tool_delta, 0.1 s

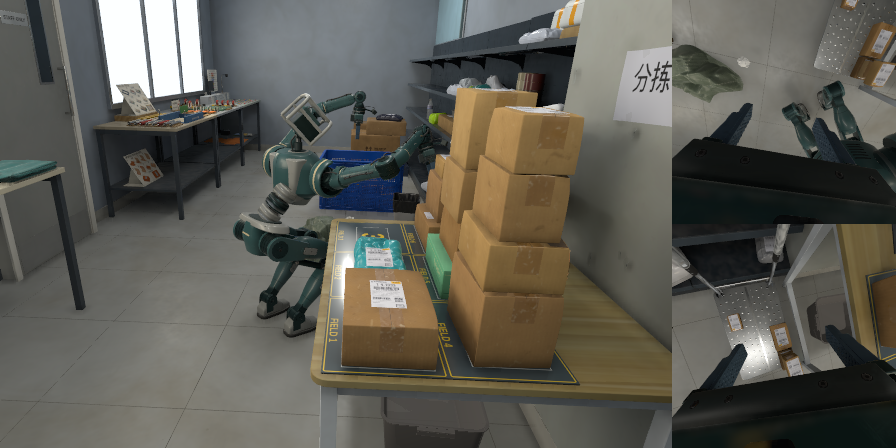R 458 456 1942, 29 91 -30, -8 -29 -95, 110. L 128 353 2440, -3 100 0, -5 0 -100, 84. Base. Camera 1307, 1 34 94, 100 -3 0

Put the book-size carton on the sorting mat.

R496496513 L500500514 B500500500
